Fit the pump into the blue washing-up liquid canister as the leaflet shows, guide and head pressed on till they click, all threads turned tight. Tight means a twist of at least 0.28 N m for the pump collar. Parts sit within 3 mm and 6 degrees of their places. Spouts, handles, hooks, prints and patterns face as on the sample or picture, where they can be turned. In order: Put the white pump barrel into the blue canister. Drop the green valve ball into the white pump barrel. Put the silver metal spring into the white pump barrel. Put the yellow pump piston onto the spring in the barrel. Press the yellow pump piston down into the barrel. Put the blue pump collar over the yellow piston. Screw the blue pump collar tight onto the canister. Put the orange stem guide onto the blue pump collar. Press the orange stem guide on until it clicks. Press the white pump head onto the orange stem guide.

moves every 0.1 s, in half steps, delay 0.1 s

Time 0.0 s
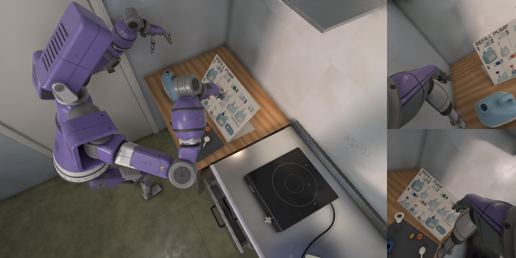C562 R502680377500600500580500560096t515488623i521606624m504606625r487607622e478670297 L443689477500600500420500440096t515512623i521394624m504394625r487393622e371694464

hold
B499498498
B496493494
B491487488
B486480482
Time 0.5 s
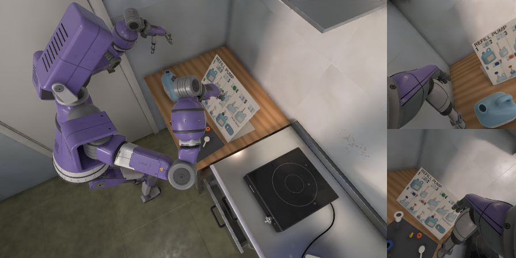C562 R502680374500600500581500559096t515488623i521606624m504606625r487607622e478670296 L444689475500600500419500441096t515512623i521394624m504394625r487393622e372694463

B482474477
B479470473
B477467470
B476465468
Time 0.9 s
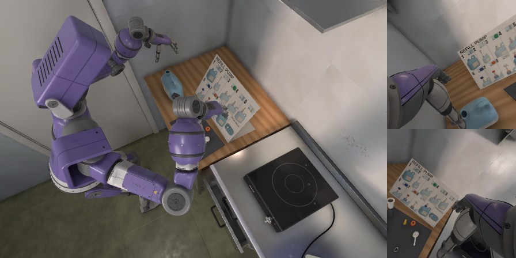C562 R504680351500600500585500553096t515488623i521606624m504606625r487607622e475670277 L453689456500600500415500447096t515512623i521394624m504394625r487393622e379694450

B476464467
B476465468
B477468470
B480471473
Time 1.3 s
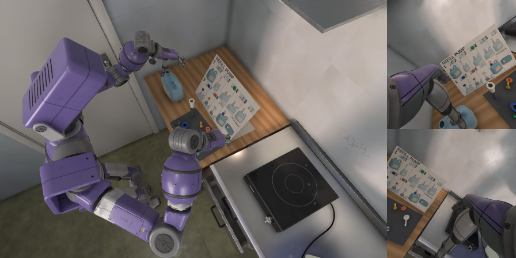C562 R504680320500600500589500545096t515488623i521606624m504606625r487607622e468670250 L462689429500600500411500455096t515512623i521394624m504394625r487393622e388694431

B484477478
B488482483
B492488489
hold
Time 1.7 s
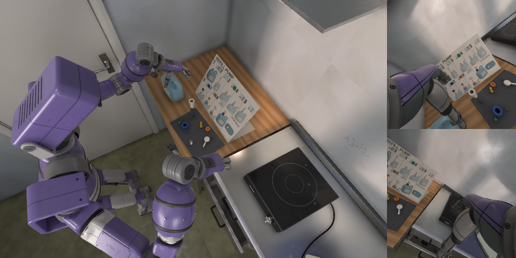C562 R501680301500600500592500540096t515488623i521606624m504606625r487607622e461670231 L467689412500600500408500460096t515512623i521394624m504394625r487393622e394694417

hold
hold
hold
hold
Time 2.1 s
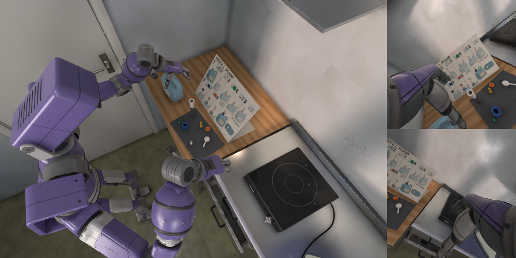C562 R501680300500600500592500539096t515488623i521606624m504606625r487607622e460670228 L467689412500600500408500461096t515512623i521394624m504394625r487393622e394694415

hold
hold
hold
hold
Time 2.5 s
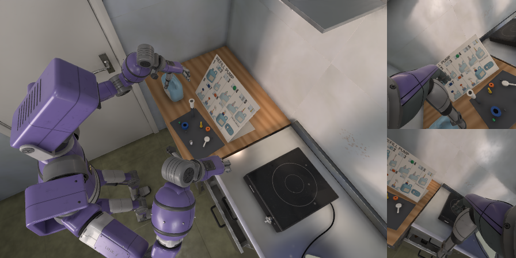C562 R501680300500600500592500539096t515488623i521606624m504606625r487607622e460670228 L467689412500600500408500461096t515512623i521394624m504394625r487393622e394694415

R500498500 L500496500
R500496500e506506503 Le508504503
Re511514507 Le515510505
Re515520511 Le521516506
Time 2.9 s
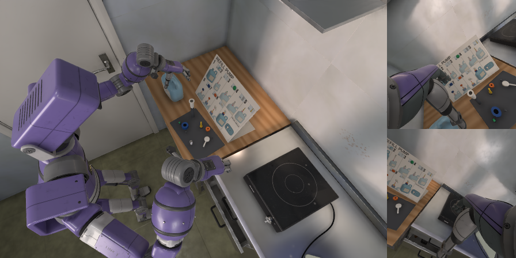C562 R501680300500600500592500539096t515488623i521606624m504606625r487607622e460671229 L467689412500600500408500461096t515512623i521394624m504394625r487393622e395694416

R500494500e517520512 Le525514509
Re520524514 L500496498e520508518
Re522526516 Le511498529
Re522526518 Le504492536
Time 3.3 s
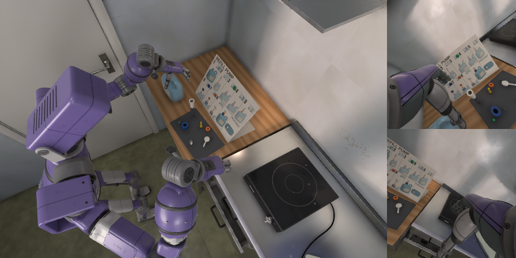C562 R501679300500600500592500539096t515488623i521606624m504606625r487607622e464675231 L467689411500600500408500461096t515512623i521394624m504394625r487393622e399697418

Re522528520 Le503494534
R500500500e520528522 Le503494528
Re518524520 L500500500e500494524
Re516520518 Le502496520
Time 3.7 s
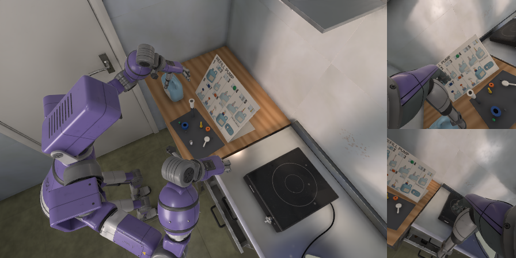C562 R501679300500600500592500539096t515488623i521606624m504606625r487607622e468681235 L467688411500600500408500461096t515512623i521394624m504394625r487393622e400696424

Re516520516 Le504500516
R500500500e514518517 Le503500512
R500500500e509510511 L500500502e501500508
R500502500e504504504 Le501500506
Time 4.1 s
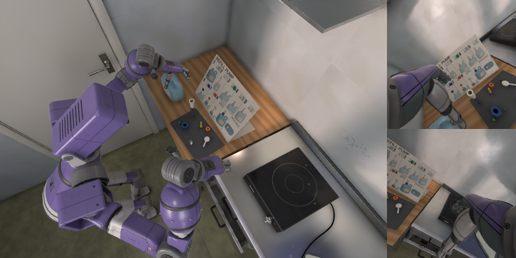C562 R501679300500600500592500540096t515488623i521606624m504606625r487607622e471685239 L467689411500600500408500461096t515512623i521394624m504394625r487393622e401695427

L500504500
hold
hold
hold
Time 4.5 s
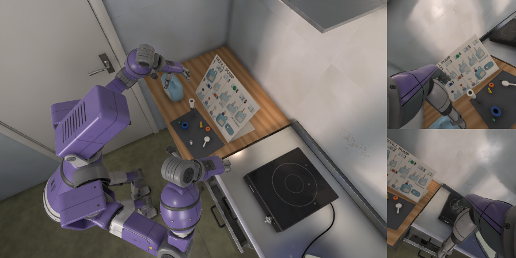C562 R501679300500600500592500540096t515488623i521606624m504606625r487607622e472685239 L467689412500600500408500461096t515512623i521394624m504394625r487393622e401695428

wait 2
L500500500
Li501500500r500513502
Li502500500m501500500r501546492
Li502500500m502500500r502561468
Lr502548450
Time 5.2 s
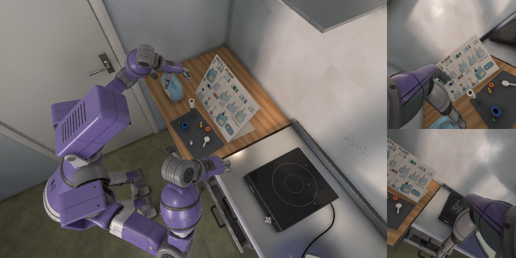C562 R501680300500600500592500540096t515488623i521606624m504606625r487607622e472685239 L467689412500600500408500461096t515512623i522395624m504394625r488413623e401695428

Lr502520459
hold
Lr501501493
Lt500499500i500503501m500501500r500499494
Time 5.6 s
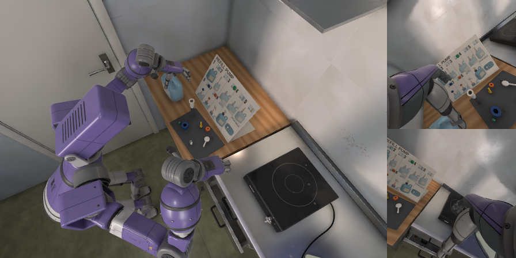C562 R501680300500600500592500539096t515488623i521606624m504606625r487607622e472685239 L467689412500600500408500461096t515512623i523394624m506394625r490461572e401695428

L504506500t500494501i500510501m500507500
L510516501500502500500t500489501i500514501m500512500e492504505
L520534500500504500500t500485501i501512500m500512500e485502510
L530548501500506500500t500487500i501511500m500512500e479500512
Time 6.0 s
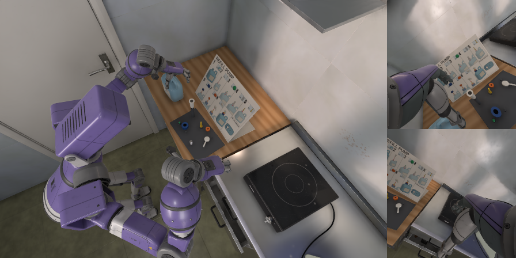C562 R501680300500600500592500539096t515488623i521606624m504606625r487607622e472686239 L468690412500600500408500461088t515506624i523405626m506401625r490460566e400696428

L540562502500508500500t500488500i500511500m500512500e486510505
L547570503500508500500t500488500i500510500m500512500e494524499
L548572499500508500500t500494500i500504500m500505500
L546566495500510498500t500496500i500503500m501505500
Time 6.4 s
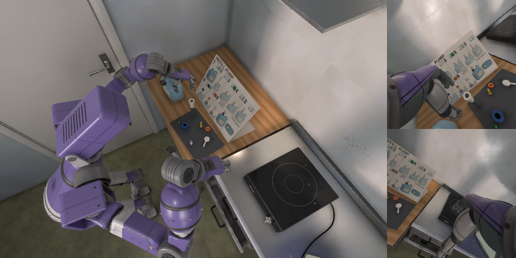C562 R501680300500600500592500540096t515488623i521606624m504606625r487607622e472686239 L476702412499600500406500466057t515489624i524419626m506417625r490460566e398698430

L534548495500510498500t500499500m500501500
Lt500491499i499506499m500505499r500500499
L502504498t500499500i500501500m500502500r500500501
Li500499500m500501500r500500501
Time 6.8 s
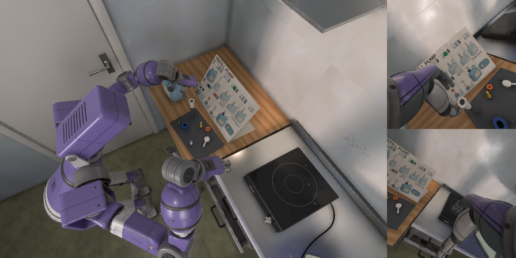C562 R501680300500600500592500539096t515488623i521606624m504606625r487607622e472686239 L482712411500600500404500471047t515484624i523423625m506421625r490460566e399702428

hold
L500504500
L500512500
L500528500
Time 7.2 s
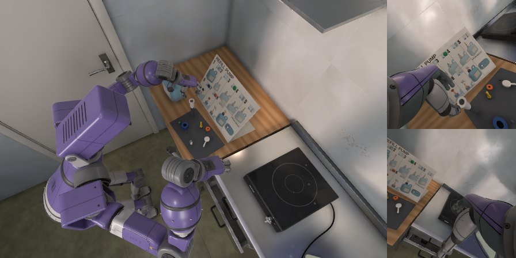C562 R501680300500600500592500539096t515488623i521606624m504606625r487607622e472686239 L482712411500600500404500471048t515485624i524422625m506422625r490460566e399703428

L500544500
L500552500
L500554500
L500544500
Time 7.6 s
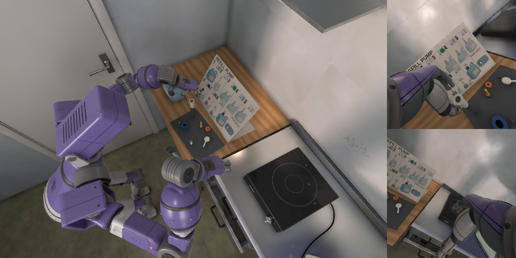C562 R501680300500600500592500539096t515488623i521606624m504606625r487607622e472686239 L482720411500600500404500471048t515485624i524422625m506422625r490460566e397707428

L500536502
L500526500
L500516500
L500508500
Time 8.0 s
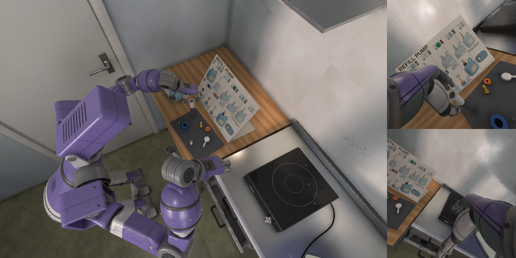C562 R501680300500600500592500539096t515488623i521606624m504606625r487607622e472686239 L482728411500600500404500471048t515485624i524422625m506422625r490460566e394710428

hold
hold
Lt500499500i500501500m500501500
Lt500495500i500505500m500505500
hold
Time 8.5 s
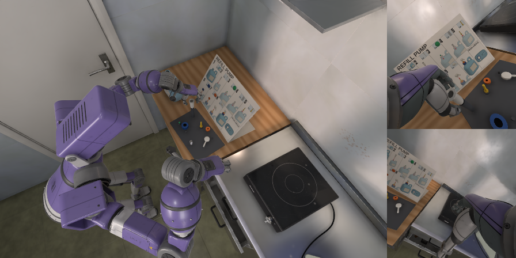C562 R501680300500600500592500539096t515488623i521606624m504606625r487607622e472686239 L482729411500600500404500471047t515484624i524423625m506422625r490460566e394711428

Lt500495500i500505500m500505500
Lt500496500i500505500m500505500
Lt500496500i500505500m500505500
Lt500496500i500505500m500505500
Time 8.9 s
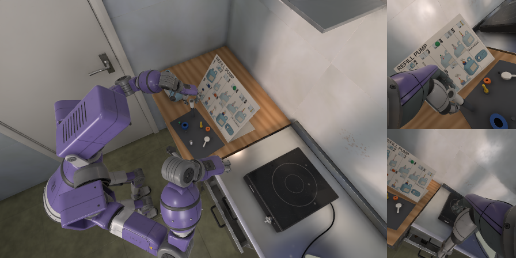C562 R501680300500600500592500539096t515488623i521606624m504606625r487607622e472686239 L482729411500600500404500471034t515478624i524430625m506429625r490460566e394711428

Lt500496500i500505500m500505500
Lt500496500i500505500m500505500
Lt500495500i500505500m500505500
Lt500495500i500505500m500505500
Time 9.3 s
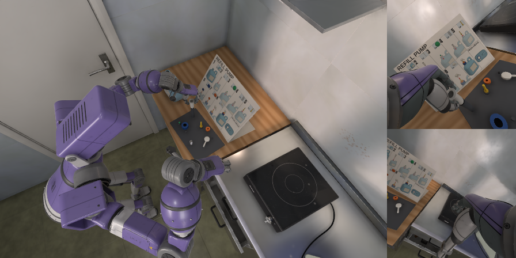C562 R501680300500600500592500539096t515488623i521606624m504606625r487607622e472686239 L482729411500600500404500471023t515474624i524436625m506436625r490460566e394711428

Lt500495500i500505500m500505500
Lt499500500m500502500
Lt500495499i500502499m500502499r500500499
Lt501488497i499504498m500504498r500500497
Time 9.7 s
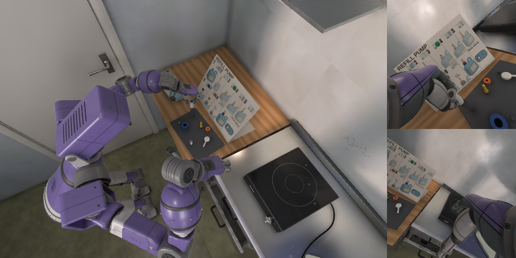C562 R501680300500600500592500539096t515488623i521606624m504606625r487607622e472686239 L482728411500600500404500471018t515472625i524439626m506439626r490460566e394711428

Lt502484495i499506498m500506497
Lr500500497
L500494500t501486496i499508498m500507497r500500497
L498484500i498509497m500508497
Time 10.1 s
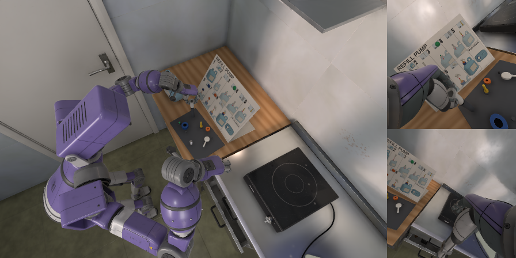C562 R501680300500600500592500539096t515488623i521606624m504606625r487607622e472686239 L482729411500600500404500471015t516469624i524439626m506439625r490459563e394711428

L500464500r500500497
L500444500
L500424500r500499497
L500412500e526450501
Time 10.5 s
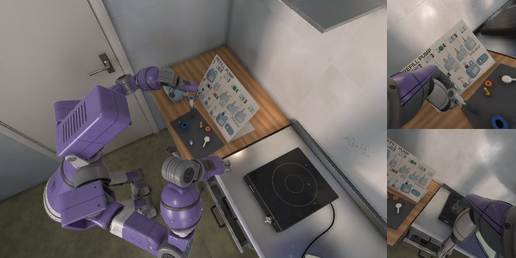C562 R501680300500600500592500539096t515488623i521606624m504606625r487607622e472686239 L482720411501600500404501471015t515469624i524440625m507440625r490459559e396708428

L500404500500500502500
L500404500m499507497r500499498
L497410510500498502500
L493414525500496500500
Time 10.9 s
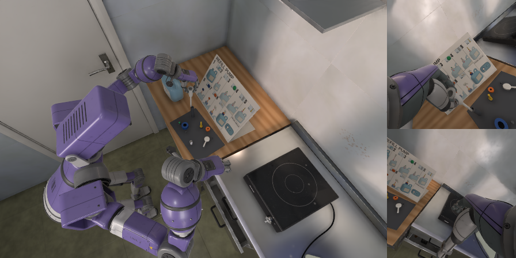C562 R501680300500600500592500539096t515488623i521606624m504606625r487607622e472686239 L482701411500600500404500471015t515469624i524440625m506440625r490458557e402698427

L485416546500492500500
L478422565500488500500
L470432579500486500500
L463446586500482500500
